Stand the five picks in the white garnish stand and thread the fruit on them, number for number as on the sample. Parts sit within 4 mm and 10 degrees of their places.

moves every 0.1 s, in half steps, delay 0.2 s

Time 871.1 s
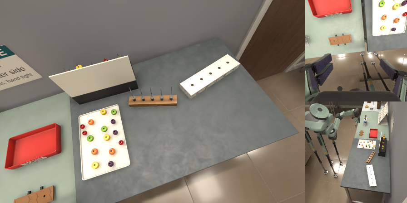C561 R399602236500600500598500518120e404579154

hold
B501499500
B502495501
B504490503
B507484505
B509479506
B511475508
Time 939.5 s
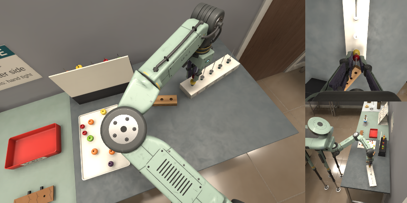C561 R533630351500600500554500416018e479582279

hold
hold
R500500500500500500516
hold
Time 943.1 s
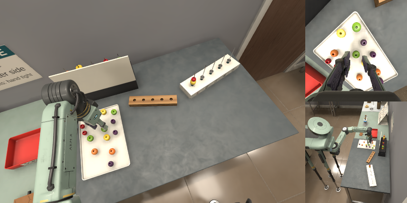C561 R435641304500600500593500463034e457593218

hold
R500512500
R500522500
R500534500
R500538500
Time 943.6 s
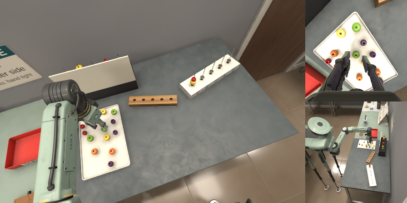C561 R435642304500600500593500463034e457593218

R500534500
R500522500
R502510499
R502504499
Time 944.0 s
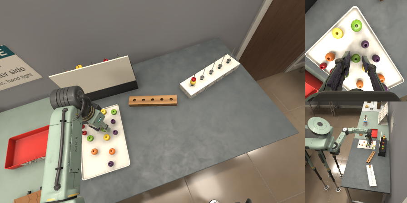C561 R435649304500600500593500463034e457597217

hold
hold
R498500501500500500487
hold
hold
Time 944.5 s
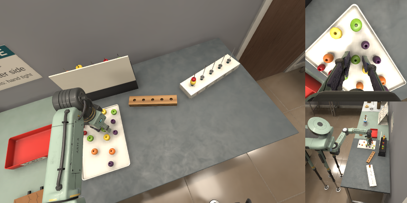C561 R435650304500600500593500463034e457598217

hold
hold
hold
R502492499500500500496
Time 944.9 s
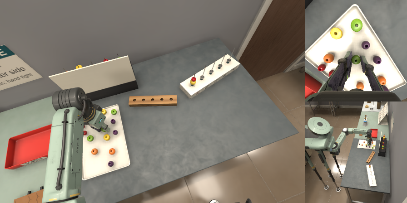C561 R435650304500600500593500463024e457598217

R503476500
R515458508500502500500e505470506
R539444519500508500500
R565442532498512501500
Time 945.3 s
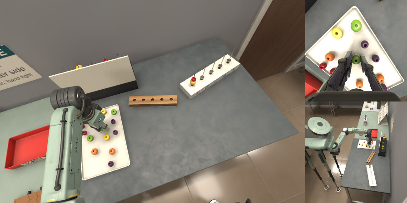C561 R435647304500600500593500463024e457597217

R586452540500514500500
R592464545499514498500e505474540
R597468547499516498500e506474545
R597470547500516500500e507476549
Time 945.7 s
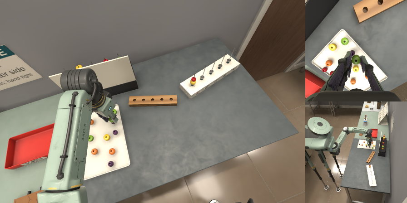C561 R450636311499600500589501455024e458591221

R599470547502518499500e508480550
R597468544500518497500e510480556
R597468544499520498500e514478561
R597470547500520500500e517480564
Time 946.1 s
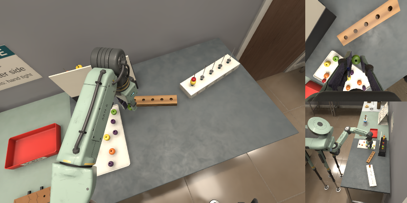C561 R470630321500600500583500444024e459585231

R597470547500520500500e521480569
R597470547502520499500e524480569
R597470547502520499500e529478569
R598470546502518499500e533480571
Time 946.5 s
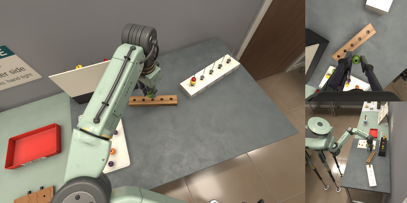C561 R491623331500600499574500433024e463581245

R598468546500518500500e540478573
R595468546500516500500e543482573
R595470546502516499500e547484572
R594472547502514499500e552484569
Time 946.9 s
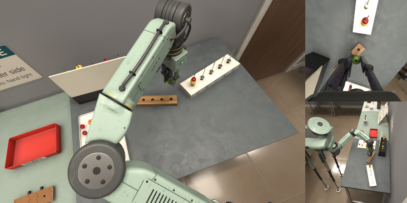C561 R511617341499600500564500423024e470576261

R590476542500512500500e555484566
R573486535500510500500e546490553
R548498523
R523506512502502499500
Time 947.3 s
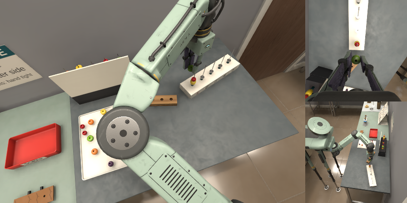C561 R531611350500600499557500418024e481572276

R508504504
hold
hold
hold
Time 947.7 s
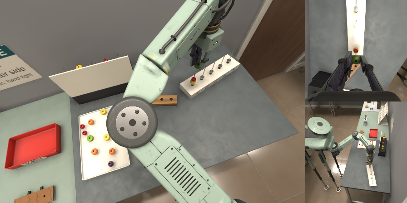C561 R535612352500600500555500417024e485572280

hold
R499512498
R495524497
R493534498
R496538498
R499544498e490516498
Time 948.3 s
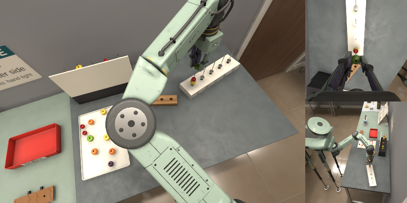C561 R535614352500600500555500417024e484574280

R500544500e490514498
R500540500e492514499
R500536500
R500530500
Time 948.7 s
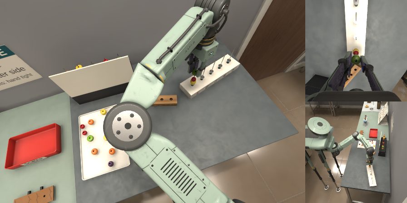C561 R534623352500600500555500417024e482577280

R500520500
R500510500
hold
R500500500
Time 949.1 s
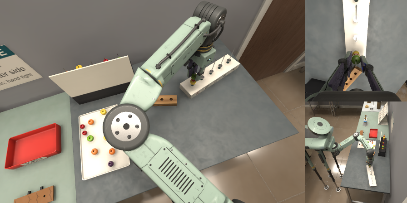C561 R534629352500600500555500417024e481580280

hold
R500500500500500500510
hold
hold
hold
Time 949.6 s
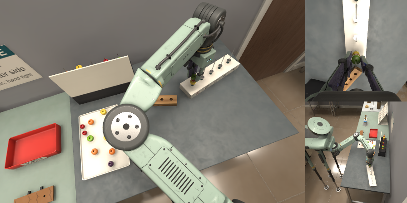C561 R534629352500600500555500417026e480580280

R500498500
R500488500
R496476498
R482476484
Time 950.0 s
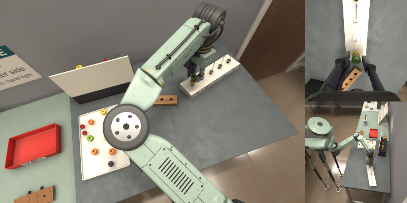C561 R534629352500600500555500417034e481580280

R460486468e471490456
R438498450e456494435
R421504436
R414506428
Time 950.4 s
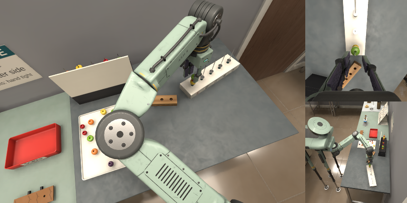C561 R529625347500600500555500417034e478579276

R416508430e450514409
R417510431e457514408
R414510428e463518406
R414510428e469522406
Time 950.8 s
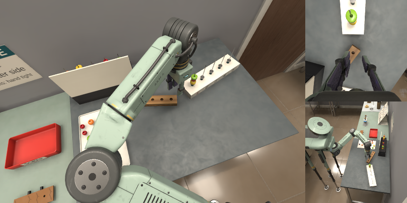C561 R511627333500600501555501417034e467581258

R413512430e473522405
R413512430e479524406
R416512430e486524408
R416512430e491524408
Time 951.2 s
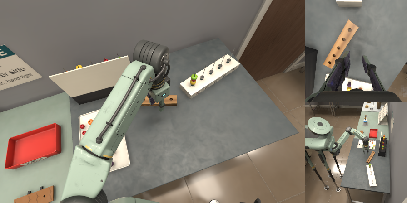C561 R493629318500600501555500417034e460585238

R417512431e503504409
R414514431e511490407
R416514430e513498416
R417516431e510520424
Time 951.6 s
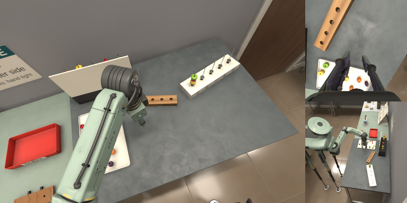C561 R475632303500600500555500417034e458589218

R414520431e511526429
R418522433e512528436
R423526436e512526446
R447526455e509520464
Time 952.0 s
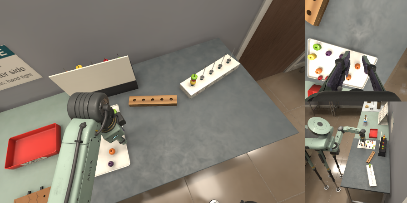C561 R457635288500600500555500417034e461592202

R468526474e506512476
R488516492e502506490
hold
R500500500
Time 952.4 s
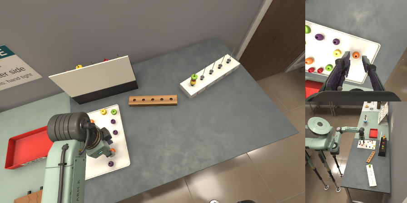C561 R448641280500600500555500417034e463596193

hold
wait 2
R500510500
R500522500
R498534501
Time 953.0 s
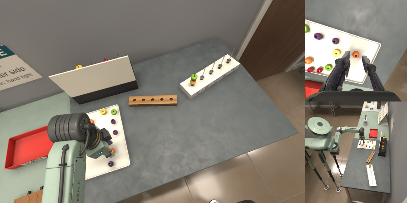C561 R447641280500600500555500417034e463596193

R498538501
R500532500
R502522499
R500510500
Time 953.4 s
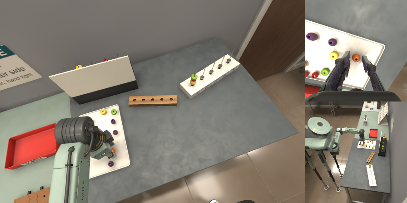C561 R447648280500600500555500417034e462600192

R500504500
hold
hold
R500500500500500500487
hold
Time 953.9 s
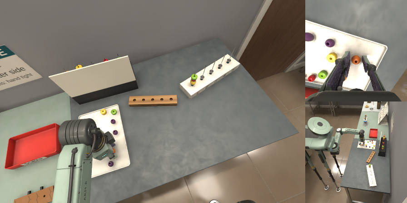C561 R447650280500600500555500417034e462602192

hold
hold
hold
hold
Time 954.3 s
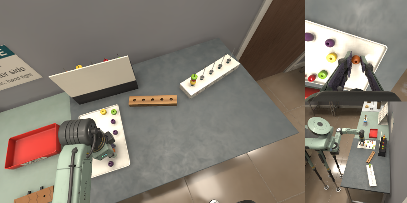C561 R447650280500600500555500417023e462602192

R500494500
R500482500
R513470513e499478508
R536466530e495470525
R560464547e491468542
R574464558e488470554
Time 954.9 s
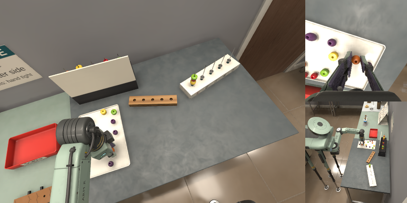C561 R448647281500600500555500417023e462600193

R583462566e487470566
R586464569e489468571
R587464570e492468577
R587464570e496466579
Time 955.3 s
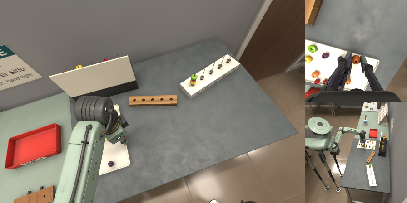C561 R462639292500600500555500417023e460593203

R585466567e501466582
R586466569e506466589
R586466569e512466589
R584466570e519464588
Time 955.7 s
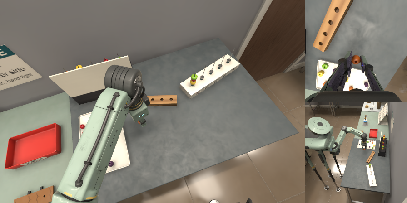C561 R481631307499600500555500417023e459585221

R586466569e523468590
R586468569e529470591
R586468569e536472590
R587468570
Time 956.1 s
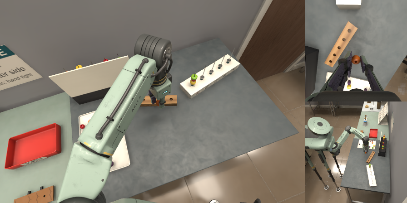C561 R499624321500600499555500417023e463578240

R586468569e539502600
R587468570
R589472572
R587474570
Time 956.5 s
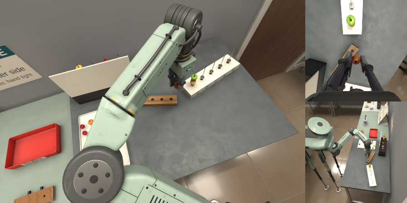C561 R517617336500600499555500417023e471574260

R585474567e570482575
R585478567e575484571
R570490556e563492557
R548504538
